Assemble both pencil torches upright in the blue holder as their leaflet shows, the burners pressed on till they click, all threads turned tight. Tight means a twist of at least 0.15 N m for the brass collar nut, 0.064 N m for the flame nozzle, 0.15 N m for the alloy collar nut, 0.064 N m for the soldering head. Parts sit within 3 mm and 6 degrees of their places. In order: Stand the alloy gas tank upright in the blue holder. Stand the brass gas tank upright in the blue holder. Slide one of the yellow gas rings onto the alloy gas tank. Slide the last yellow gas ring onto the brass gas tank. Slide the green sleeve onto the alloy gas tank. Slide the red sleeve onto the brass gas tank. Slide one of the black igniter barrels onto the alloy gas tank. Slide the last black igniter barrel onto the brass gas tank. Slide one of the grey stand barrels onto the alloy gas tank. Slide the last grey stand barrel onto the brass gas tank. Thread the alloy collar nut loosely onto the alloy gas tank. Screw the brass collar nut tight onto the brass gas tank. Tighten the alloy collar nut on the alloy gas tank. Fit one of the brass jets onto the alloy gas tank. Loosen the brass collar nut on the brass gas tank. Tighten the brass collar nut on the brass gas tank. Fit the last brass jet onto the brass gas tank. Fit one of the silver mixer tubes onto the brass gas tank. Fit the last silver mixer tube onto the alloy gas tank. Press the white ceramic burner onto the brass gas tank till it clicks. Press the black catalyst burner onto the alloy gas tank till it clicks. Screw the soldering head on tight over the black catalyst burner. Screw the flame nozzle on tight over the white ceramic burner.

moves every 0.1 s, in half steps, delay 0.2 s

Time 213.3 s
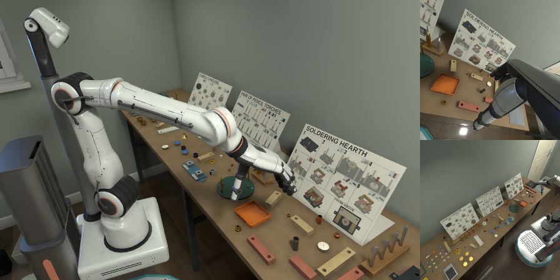C529 R526646431499600500595501530136t521485675i530648677m506649678r482650673l460647646e399564447

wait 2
Ri501500500m501500500r500485502l500497502
Ri503500500m502500500r501441491l502469509
Rm503500500r502416458l509424494
Ri503501500r503429424l511413454
Rr501467433l506445432
Rr501494465l502484451
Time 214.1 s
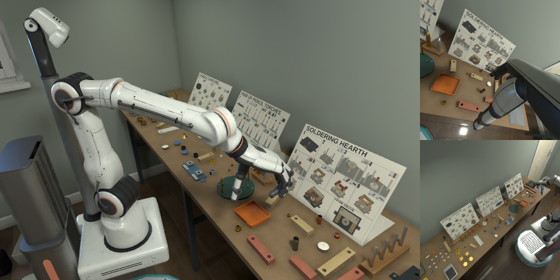C529 R526646431499600500595501530136t521485675i533649677m508649678r484563631l468570639e399564447

R500500500r501500492l499502479
Ri500499500r501500498l501501494
R502500508500502500500t500506502i500494501m500494500l501501495
R503502520500504500500t500511502i500489501m500488500
R505502530500506500500t500511501i500493499m500488500
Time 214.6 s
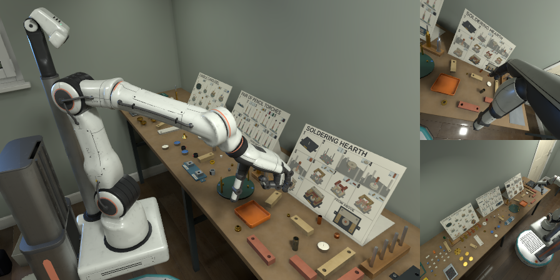C529 R526646432499600500596501529136t521485675i534642679m509648678r486557595l470555586e399564446

R506502534500508500500t500511500i500496498m500488500
R509502535500510498500t500509499i500495498m500488500
R510504539501510498500t500511500i500489500m500488500
R508504541502508500500t500512500i500488500m500488500
R508504539500508500500t500512500i500487500m500488500
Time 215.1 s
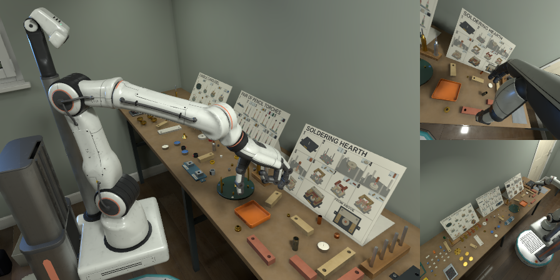C529 R528647440499600500597501522107t522502677i533632678m509629678r486557594l470555584e398564446

R508504539500510498500t500511500i500488500m500488500
R508504539501510498500t500510500i500488500m500488500
R508504539502508500500t500510500i500488500m500488500
R509504535500508500500t500509500i500488500m500488500
R509504537500510500500t500509500i500488500m500488500
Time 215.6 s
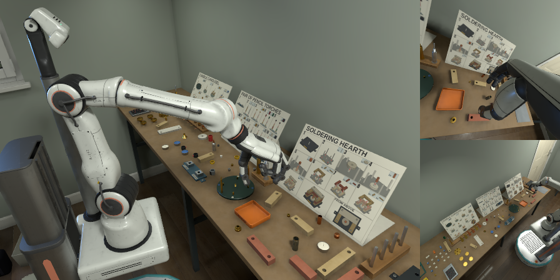C529 R531649452499600500599501513067t522521677i533610678m509608678r486557594l470555584e398564443

R507504537501510498500t500510500i500488500m500488500
R507504537501508498500t500510500i500495500m500495500
R507504537500508500500t500510500i500495500m500496500
R510504539500510500500t500503499m500497499r500500499
R510504541500510500500t501512497i499490498m500491497r500501496l500501497
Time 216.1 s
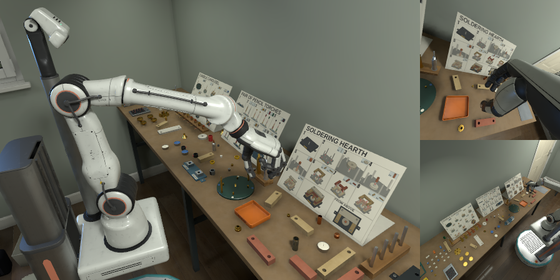C529 R533650461500600500600500505040t522534677i533596678m509595678r486557594l470555584e400564442

R510502541502508500500t500503500i500498500m500499500r500501500l501500500
R508504541502510500500t500508499i500497499m500498499r500500499l501500500
R509506543500510500500t501516496i499493498m500494498r500501497l501500498
R509506547500510500500t499499500i500501500m500501500r500500501l500500501
R512506551500512500500t499493502i501505501m500505502
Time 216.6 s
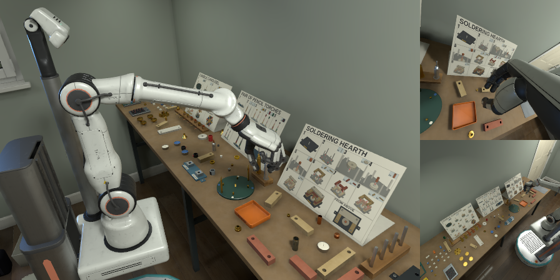C529 R536652472499600500600501494025t522544675i533590677m509590677r486557593l470556584e405563442

R511506553500514500500i501507502
R512506559501514498500
R513506561501514498500
R513508563500514500500
R516508564500516500500
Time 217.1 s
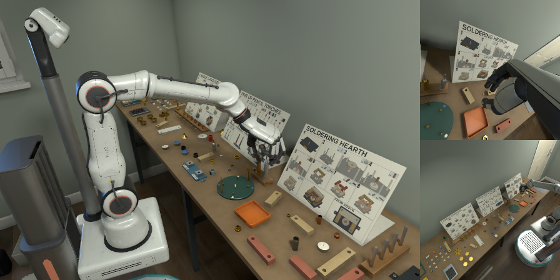C529 R540654489500600500598500480031t521540677i534593678m509593678r486557594l470556585e416563446

R516508566500516500500
R514508565502516500500
R513508563502516500500
R513506561500514500500
R511506555500512500500
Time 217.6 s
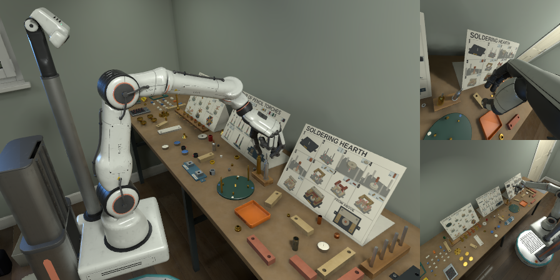C529 R544656507500600500594500465031t521540677i534593678m509593678r486557594l470556585e429566456

R509506547502510500500
R507504537502508500500
R507504529500508500500
R505510521500506500500
R500518510
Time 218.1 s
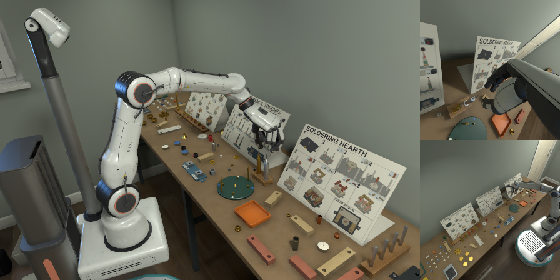C529 R547658520500600499589500455031t521540677i534593678m509593678r486557594l470556585e438571466

R499524502502500500500
R500526500
R500530500
R498536499
R497534497
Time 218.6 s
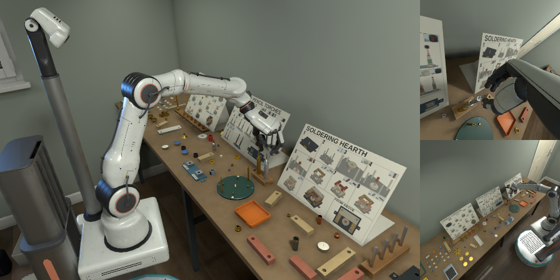C529 R548664522500600500589500454031t521540677i534593678m509593678r486557594l470556585e440572468

R498530499
R500526498
R500524498
R499516496
hold
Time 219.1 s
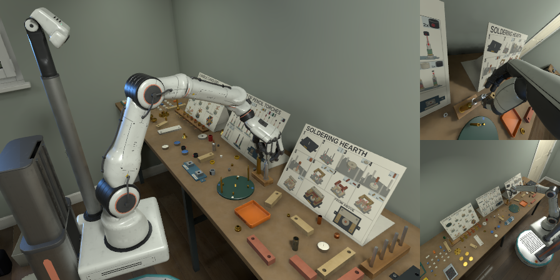C529 R548674522500600500589500454031t521540677i534593678m509593678r486557594l470556585e442573470

hold
hold
R498498499
hold
hold
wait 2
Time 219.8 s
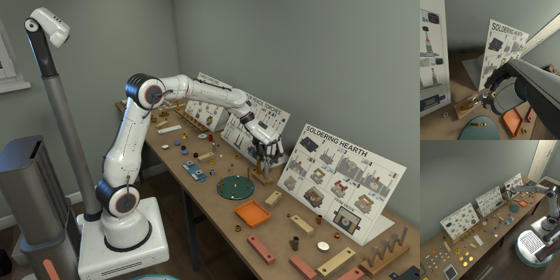C529 R548675522500600500589500454031t521540677i534593678m509593678r486557594l470556585e442573470

hold
R499496494
hold
R497496497
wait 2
R497516497
R495532495
R495538495
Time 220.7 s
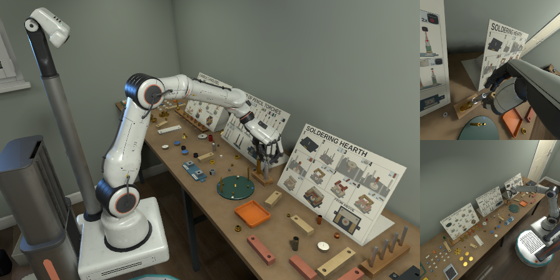C529 R548675522500600500589500454031t521540677i534593678m509593678r486557594l470556585e442573469

R497528497
R500514498
R500504498
hold
hold
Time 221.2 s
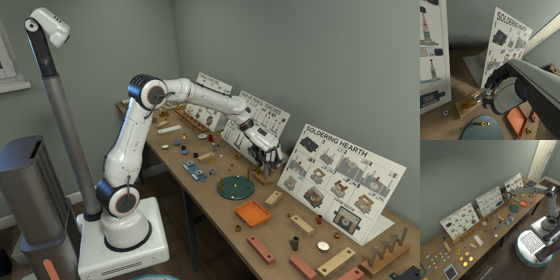C529 R547682521500600500589500454031t521540677i534593678m509593678r486557594l470556585e444574471

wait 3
Rt500506500i500495500m500495500
hold
Rt500506500i500495500m500495500
Rt500505500i500495500m500495500
Rt500504500i500495500m500495500
Rt500504500i500495500m500495500
Rt500502500i500494500m500495500
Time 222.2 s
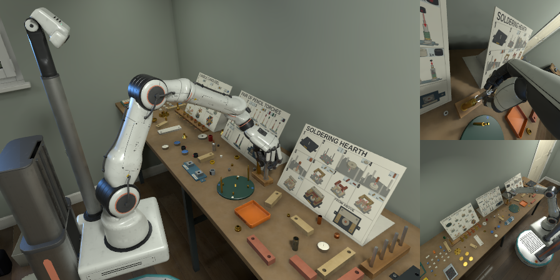C529 R547682521500600500589500454017t521548677i534586678m509586678r486557594l470556585e444574471

Rt500499500i500500499m500495500
Rm500495500
Rm500495500
Rt500501500m500495500
Rt501505499i500499500m500499499r500500499
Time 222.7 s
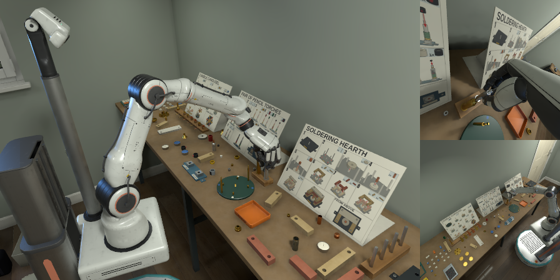C529 R547682521500600500589500454012t521548677i534583678m509579678r486557594l470556585e444574471

Rt501509498i499498500m500499498r500500496l500500497
Rt500506499m500501499l501500496
R497492497t500505499i499497499m500499499r500500496
R497480497i499496498r500500496l501501496
R498472499t501505498m500498499r500500496
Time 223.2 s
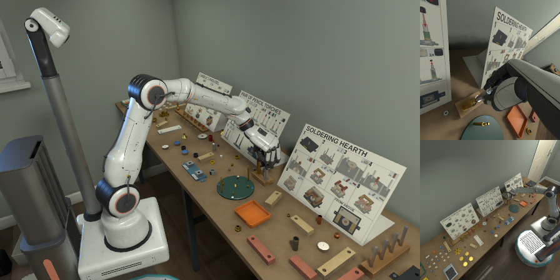C529 R547682521500600500589500454009t521551677i533585678m509577677r486557590l470556582e443574471

R500468498t501506498i500495499m500497499r500501496l501501497
R500460498r500501496l500501497
R500444498
R495426497m500499500r499501496l500501497
R491410498l500501497
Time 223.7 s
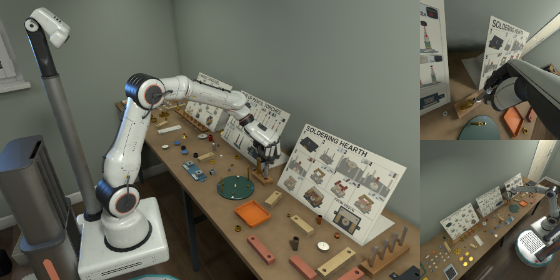C529 R547674521500600500589500454008t521551676i534584678m509575677r486558585l470557576e441572469

R482408502r499501497
R465422507t501507498i498494498m500498499r500502498l500501498
R442442514t501508498
R418456520t501509498i498493498r500502499
R399468527
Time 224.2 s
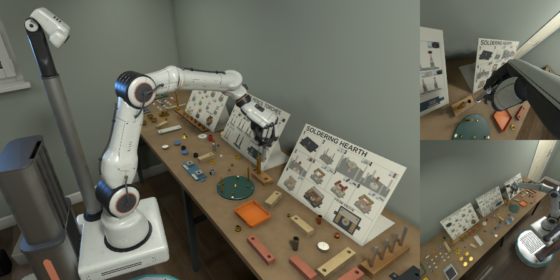C529 R543654522501600500589500454007t521551676i534584678m509575677r486559581l469559573e435569465

R388478530
R387490528
R387504528499498504500
R386520530
R390536529
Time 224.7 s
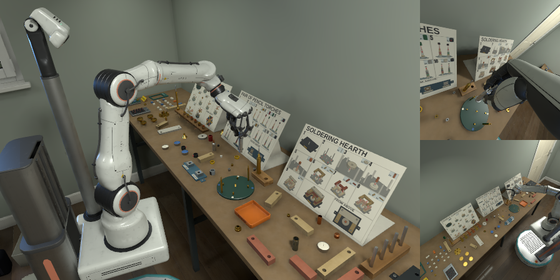C529 R514646531502600500589498454007t521551677i534584678m509575677r486561580l469559572e420565457

R395550526
R399558525501498504500
R407560523
R409562522
R424558519
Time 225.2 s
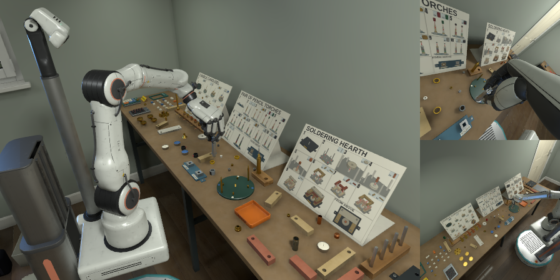C529 R485658539501600500590499456007t521551677i534584678m509575677r486561580l469559572e416564457

R449554512
R472548505
R488544501i499492497m500499500
R498530499
Rt501507498i499493498m500500501
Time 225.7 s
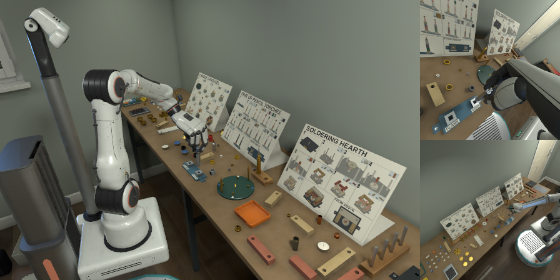C529 R470672543501600500590499456007t521551677i534584678m509575677r486561580l469559572e415565462

Rt501508498m500499500
R500498498t501507498
Rt501505498i498494498m500500499
hold
hold
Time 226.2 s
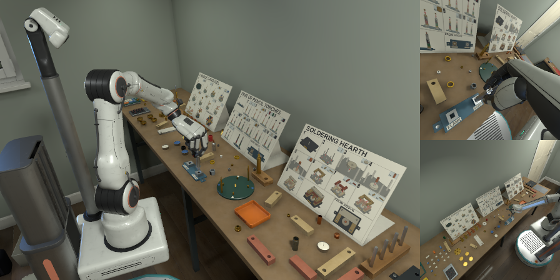C529 R470675543500600500590500456007t521551677i534584678m509575678r486561580l469559572e416565463

Ri499495498
hold
hold
hold
hold
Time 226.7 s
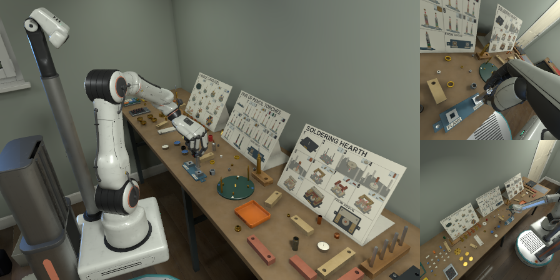C529 R470675543500600500590500456008t521551676i534584678m509575677r486561580l469559572e416566463

R501500498
hold
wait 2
R496500493502496493500
R493502487503494489500
R493502487
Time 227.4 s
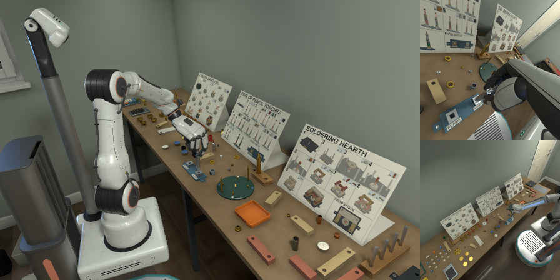C529 R470676543502600501590499457008t521551676i534584678m509575677r486561580l469559572e415565462

Rt502508498i499494498
Rt502507499
Rt502506499
hold
hold
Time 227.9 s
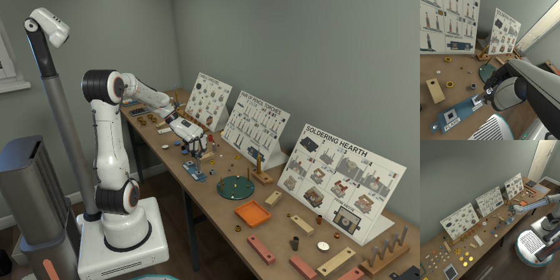C529 R470676541505600501591496458007t521551677i534584678m509575677r486561580l469559572e414565460

hold
R501504496500502500500
R502508493500504500500
R502508493
R501506496
R499506496
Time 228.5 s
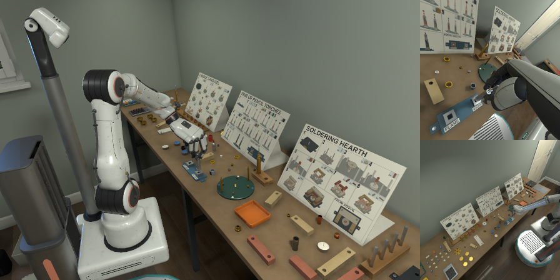C529 R470678541505600501590496456007t521551677i534584678m509575677r486561580l469559572e415565461

R500504498
R500502498
hold
hold
hold
hold
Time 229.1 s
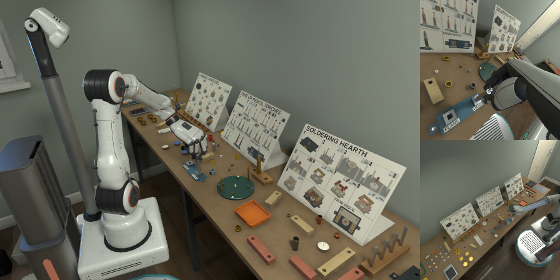C529 R470679541505600501590496456007t521551677i534584678m509575677r486561580l469559572e415565461

hold
hold
R501508498
R501516498
R501518498
R500512498
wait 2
Rt502508497m500499500
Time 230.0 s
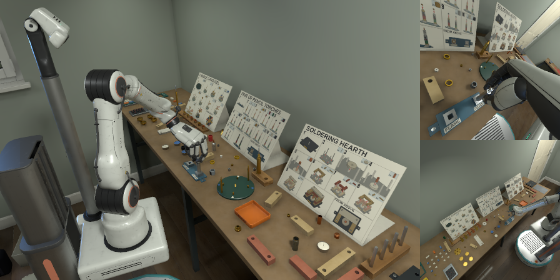C529 R470682541505600501590496457007t521551677i534583678m509575677r486561580l469559572e415566463

Rt502509497i498493498
Rt501507498i499495498
Rt500502500i500498500
Rt500499500i500501500m500501500
Rt500499500m500502500
R500496498t500498500i500502500m500503500
R500474498t500498500i500502500m500504500
R500450498t500494500i500506500m500508500r500499502l500499502
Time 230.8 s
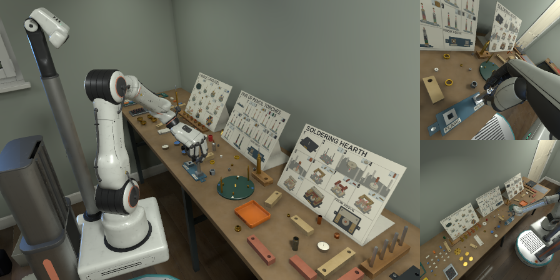C529 R470682540505600501590496456011t521549677i534585678m509577677r486561580l469559572e415566463

R500426498t501492500i500509500m500514501r500498506
R501412498i500506500r500498505l501497507
R501408498i500502500m500508501r500498510l501499504
R503418497t500499500l502497505
R512444497500492500500r500499506l501498504
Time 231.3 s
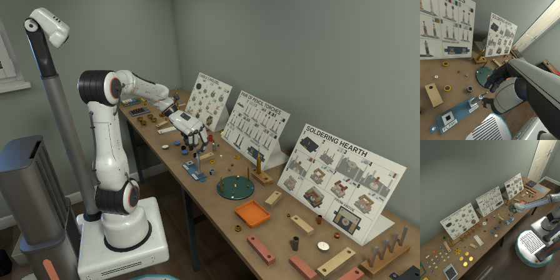C529 R470662540505600502590496456031t522541677i534593678m509592678r486558587l469556578e413564454

R524466496500482500500r500500503l501498504
R542484494500470500500
R558494492500460500500l500500502
R570498491500450500500l500501502
R578496491500444500500
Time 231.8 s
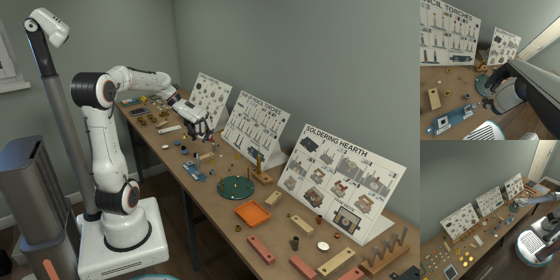C529 R479654540503600502597497477031t521540677i534593678m509592678r486557593l470554583e412563446

R578498489500444498500
R571496489501450498500
R564496491501456498500
R556496493503462497500
R548498492503466497500
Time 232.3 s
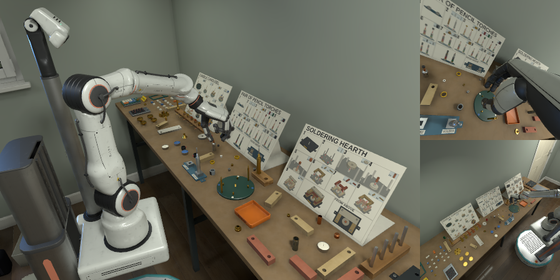C529 R497654538500600501597500523031t521540677i534593678m509593678r486557593l470555584e410563441

R543498491501470498500
R540498494501474498500
R536498495501476498500
R535498493501476498500
R534498494501476498500
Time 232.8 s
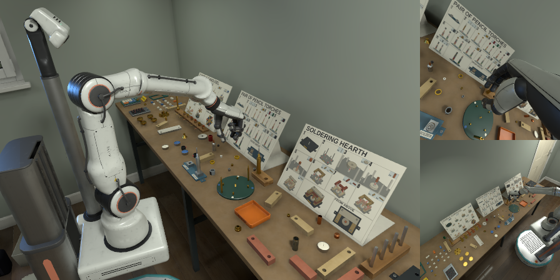C529 R510654537500600501585500553031t521540677i534593678m509593678r486557593l470555584e412563444

R534498494502476500500
R534498494500478500500
R534498496500478500500
R536498495501476498500
R537498493501474498500
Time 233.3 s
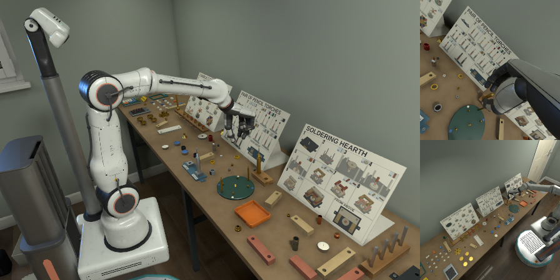C529 R519654536500600501570500571031t521540677i534593678m509593678r486557593l470555584e419564449

R537498493500472500500
R542500494500468500500
R546500495500466500500
R552500493500464500500
R551500492500464500500
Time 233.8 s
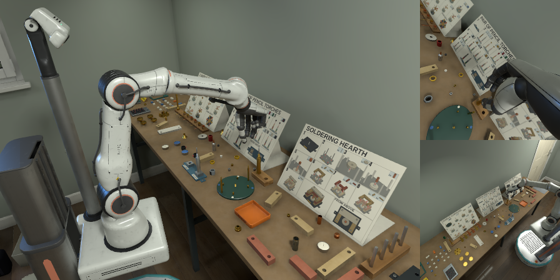C529 R531654535500600500547500588031t521540677i534593678m509593678r486557593l470555584e431566454

R544506493500468500500
R534514496500474500500
R519534495500486500500
R507552496500496500500
R499564496
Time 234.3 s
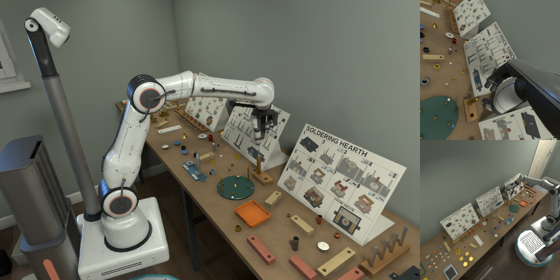C529 R541658534500600500522500598031t521540677i534593678m509593678r486557593l470555584e447572459

R500564498
R500554498501500498500
R500538498
R497520497
hold
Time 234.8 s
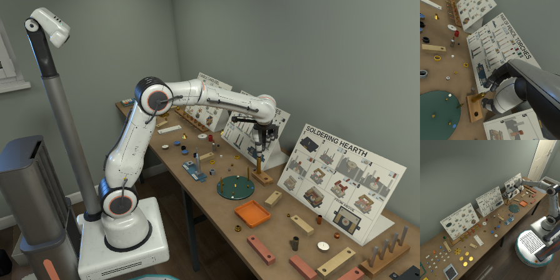C529 R542673534500600500522500598031t521540677i534593678m509593678r486557593l470555584e450574460

hold
R500498498
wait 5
R498498499
hold
hold
R497496497
hold
R498500499
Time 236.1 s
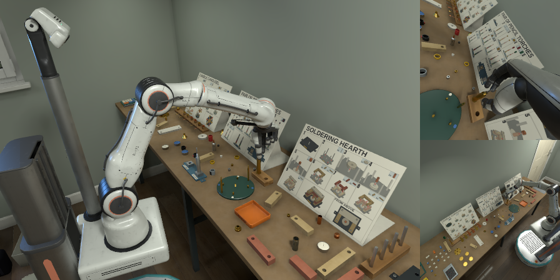C529 R542674534500600500522500598031t521540677i534593678m509593678r486557593l470555584e450574460

R499516504
R500532508
R499536504
R498530500500500500500
R498516499
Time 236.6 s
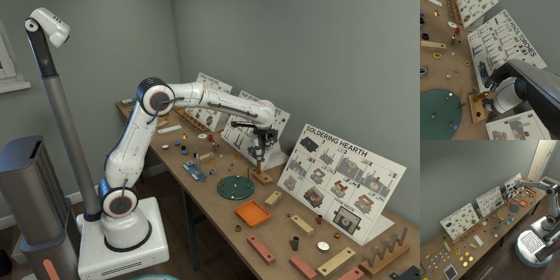C529 R542679535500600500522500598031t521540677i534593678m509593678r486557593l470555584e452576462

hold
hold
hold
hold
hold
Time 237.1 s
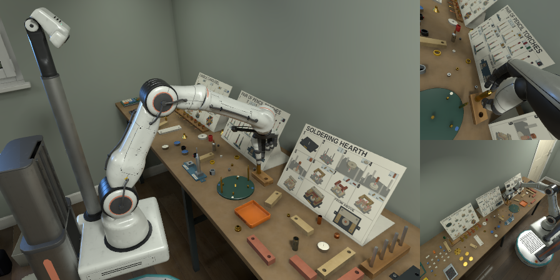C529 R541682535500600500522500598031t521540677i534593678m509593678r486557593l470555584e453576462

hold
Rt500505500i500496500m500495500
hold
Rt500505500i500495500m500495500
Rt500504500i500495500m500495500
Rt500504500i500495500m500495500
Rt500504500i499495500m500495500
Rt500504500i499495500m500495500
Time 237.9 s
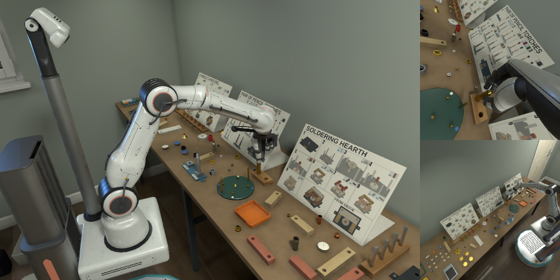C529 R541682535500600500522500598018t522547677i534586678m509585678r486557593l470555584e453576462

Rt500501500i500495500m500495500
Rt500499500i500500499m500495500
Ri500501500m500494500
Rt500503499i500498499m500499499
Rt500507498i499496499m500499498r500500499l500500499
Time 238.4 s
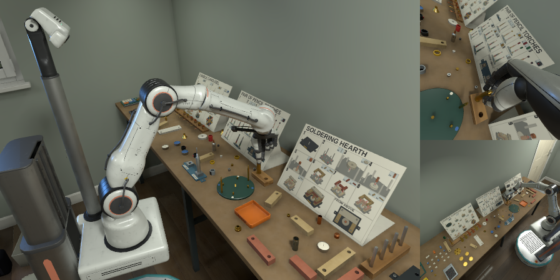C529 R541682535500600500522500598012t521547677i534582678m509578678r486557593l470555584e453576462

Rt500508498i499495499m500499498r500500496l501501496
Rt501508498
R498492499i499495499r500500496l501501496
R498482499m500498499r500500496l501501497
R500474498r500500496l501501497
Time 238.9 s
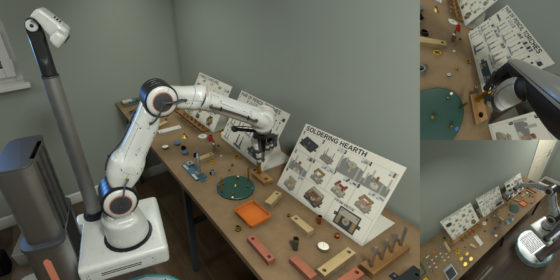C529 R541682535500600500522500598009t521550676i534582678m509577677r486557590l470556581e453576462

R500472498r500501496l500501497
R499464496r500501496l500501497
R498448499
R499434494t502507498i499494498r499501496l500501497
R500428490t502508498
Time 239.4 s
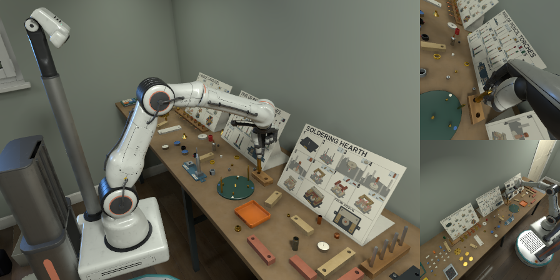C529 R542675535500600500522500598009t521550676i534582678m509577677r486558584l470558576e451575461

R504432474r499501497l500501498
R506446455t502509498i499493498m500497499r500502498
R510458432t502510498
R515464412r500502499
R518468397499498502500
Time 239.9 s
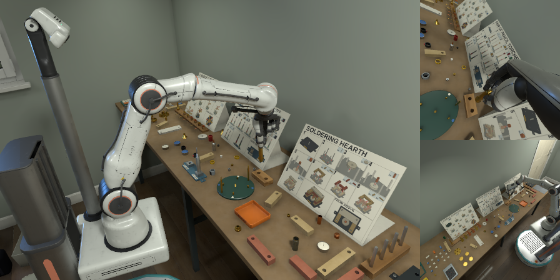C529 R543658528501600500522500598008t521550676i534582678m509576677r486560580l469559573e446572457

R518468390
R518468389
R518468389
R518468390498498500500
R518468390
